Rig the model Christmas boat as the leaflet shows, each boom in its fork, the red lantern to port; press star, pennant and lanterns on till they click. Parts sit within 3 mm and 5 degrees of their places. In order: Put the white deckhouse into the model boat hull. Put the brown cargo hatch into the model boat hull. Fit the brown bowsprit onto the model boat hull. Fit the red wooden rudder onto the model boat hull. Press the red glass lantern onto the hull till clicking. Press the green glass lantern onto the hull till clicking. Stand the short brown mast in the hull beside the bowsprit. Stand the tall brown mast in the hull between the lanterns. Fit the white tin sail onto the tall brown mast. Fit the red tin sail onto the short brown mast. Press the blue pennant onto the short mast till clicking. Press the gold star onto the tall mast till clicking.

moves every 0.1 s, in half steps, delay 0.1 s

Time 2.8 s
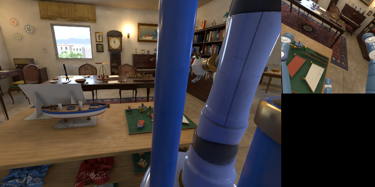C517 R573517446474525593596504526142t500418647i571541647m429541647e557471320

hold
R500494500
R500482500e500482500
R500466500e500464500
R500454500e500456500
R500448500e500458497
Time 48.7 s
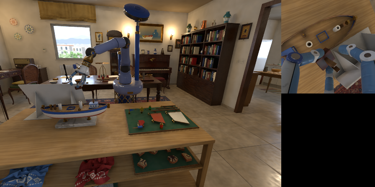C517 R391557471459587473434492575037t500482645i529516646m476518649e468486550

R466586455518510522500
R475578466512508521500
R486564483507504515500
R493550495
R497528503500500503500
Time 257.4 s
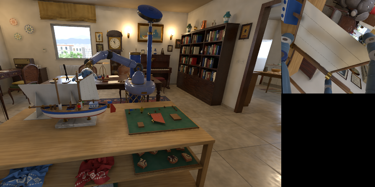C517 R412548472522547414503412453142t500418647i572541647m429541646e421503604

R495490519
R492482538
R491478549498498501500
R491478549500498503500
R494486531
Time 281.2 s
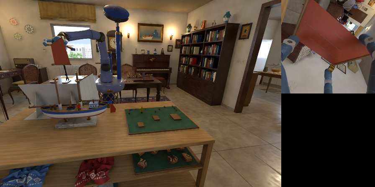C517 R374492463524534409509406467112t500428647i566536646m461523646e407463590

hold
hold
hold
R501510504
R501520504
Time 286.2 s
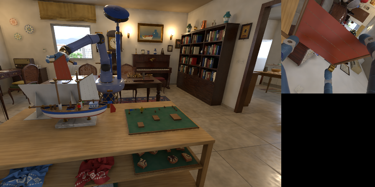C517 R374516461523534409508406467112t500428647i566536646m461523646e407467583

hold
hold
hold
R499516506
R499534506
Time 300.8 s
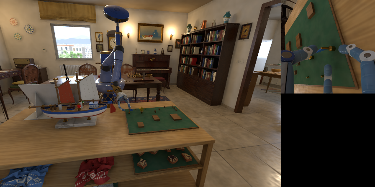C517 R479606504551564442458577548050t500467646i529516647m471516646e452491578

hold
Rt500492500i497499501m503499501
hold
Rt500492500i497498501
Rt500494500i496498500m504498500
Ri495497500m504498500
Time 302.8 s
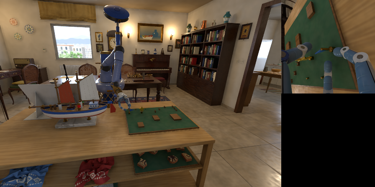C517 R481609502551564443458577548042t500455646i518511647m482510646e453493576

R516524482
R513520487
R511514491
R506506498
hold
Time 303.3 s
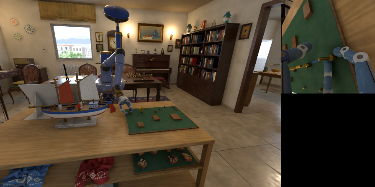C517 R484613498551564443458577548042t500455646i518511647m482510646e455498574

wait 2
Ri497498500m503498500
hold
Rm503498500
Ri497498500m503498500
Ri497498500m503498500
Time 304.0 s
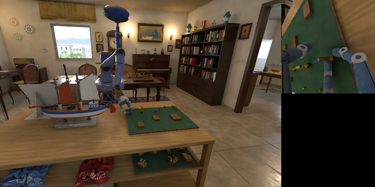C517 R484613498551564443458577548038t500455646i515509647m484509646e455498574

Ri497498500m503498500
Ri497499500m504499500
Ri496499500
Ri496500500m504500500
Ri495500499m505501500
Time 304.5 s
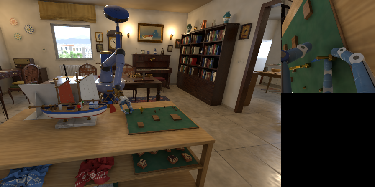C517 R484613498551564443458577548035t500455646i514507648m486507648e455498574

Ri493499498
Ri492498496m507500498
R500498503
R501476502500502497500
R497448503502502496500i496498498m504497497e467474491
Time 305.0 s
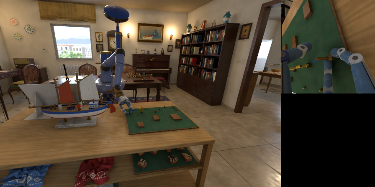C517 R484612498551564443458577548034t500455646i513507647m486508649e454497575

R474426509504504492500i494498498m506496497
R449418513505506488500m507496497
R432420515506508485500i493499498m508498497
R421426518507510484500i492500497m509500497
R417428519506512482500i491500496m510501496
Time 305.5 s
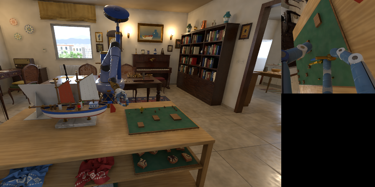C517 R472592500554561442469579554033t500455646i513506648m486506648e438478579

R414428518505512481500
R414428518504512476500
R413430517504514476500
R413430517502514477500
R414430518499512477500
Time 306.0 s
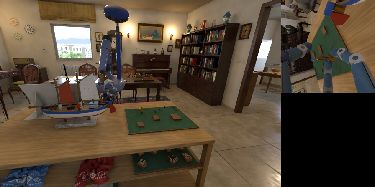C517 R449572504557553437492580559033t500455646i513507647m487507648e419466588

R414430518499512477500
R412430515498514478500
R410432504495512481500
R408436492495508484500
R407442475494504489500
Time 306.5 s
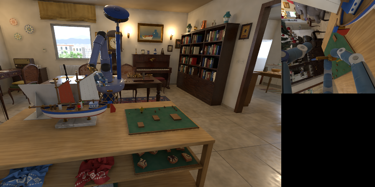C517 R429555506558541430512581557033t500455646i513507647m487507648e409460596

R407450462493500495500
R410458450493498504500
R413462442494494508500
R415464438495490512500
R416464435494490518500
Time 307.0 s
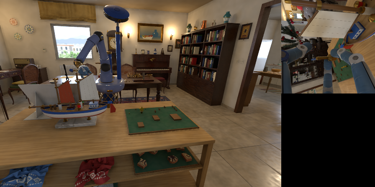C517 R402540492560537429511584553033t500455646i513507647m487507648e400463590

R416464435495488522500
R417464436496486527500
R417464436498486533500
R418466438498486535500
R425472443499486537500
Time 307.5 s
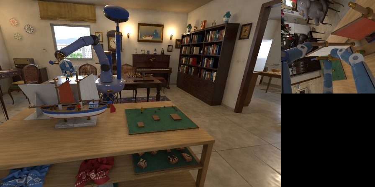C517 R380531474559550436483584551033t500455646i513507647m487507648e392474576

R437484451499486537500
R459504469499490527500
R480518485497496515500
R492516496
R498506501497500503500
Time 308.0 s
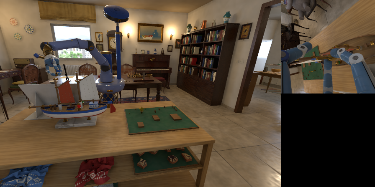C517 R367530464551564442458577548033t500455646i513507647m487507648e387483568

hold
hold
hold
R499502506497492497500
R498504504495484491500
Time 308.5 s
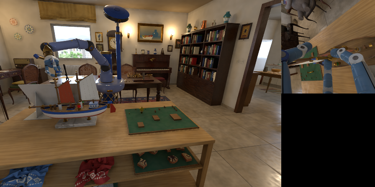C517 R367530464553563442458578546033t500455646i513507647m487507648e385484567

R497506503494482487500
R497506505495482488500
R499504508496488493500
R501502507
hold
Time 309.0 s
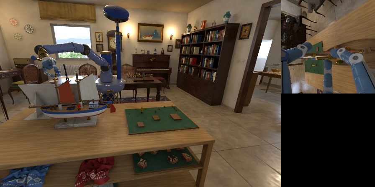C517 R367531464564556448459583538033t500455646i513507647m487507648e378492565

hold
hold
hold
R502502496
R503504487
R505506483
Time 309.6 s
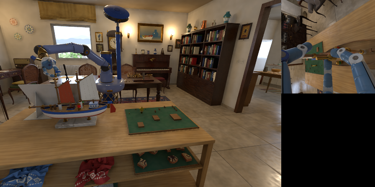C517 R367531461564556448459583538033t500455646i513507647m487507648e376494563

R505506488
hold
R504504507
R503504510
R503508510
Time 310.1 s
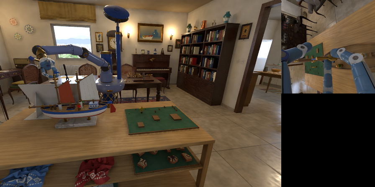C517 R367531458564556448459583538033t500455646i513507647m487507648e375498562

R502508509
R503508510500498500500
R503508510
R503508510
hold
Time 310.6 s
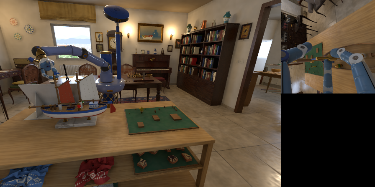C517 R367533458565556448459583538033t500455646i513507647m487507648e374499561

hold
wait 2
R502508512
R502512512
R503514510
R505514509
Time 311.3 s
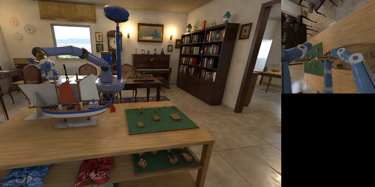C517 R367535458565556448459583538033t500455646i513507647m487507648e374500561

R503514510
hold
hold
R506504511
R509502511
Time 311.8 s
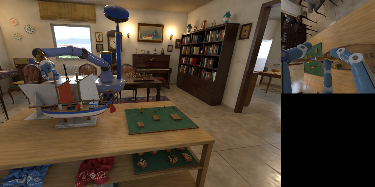C517 R368536458565556448459583538033t500455646i513506647m487506647e375499561

R509502511
hold
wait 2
Ri503502500m497502500
hold
Rm497502500
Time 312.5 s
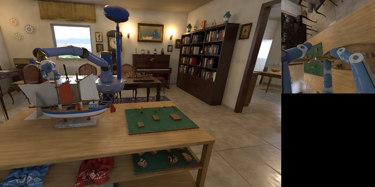C517 R368536458565556448459583538036t500455646i514507647m485507647e375499561

Ri503502499m497502499
Ri503502500m497502500
Rm498502500
hold
Ri501501500m500501500
hold
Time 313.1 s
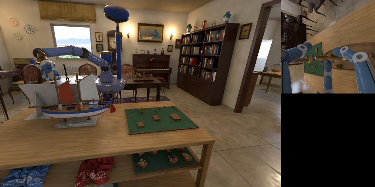C517 R368536458565556448459583538041t500455646i518510647m482510647e375499561

Ri500501500
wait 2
R486486524500502503500t500507500i515509500m485509499
R470468540t500505500i517510500m483510499
R476444553498508491500
R493430560495516481500m493504500
R514418564491518476500
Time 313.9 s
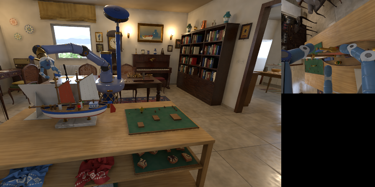C517 R364527465564553445464585539062t500460647i533519647m466519646e377487568

R529416564487518475500
R543424563483518476500
R558438564483516476500
R574474559490512475500
R586512546497508477500
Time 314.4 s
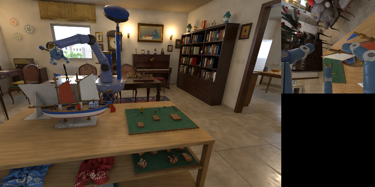C517 R375507481563528428491595530064t500460647i535520647m465520647e390465590

R591544532503504482500
R589562523509502485500
R585568518511500488500
R583568520512498493500
R583568520510496497500
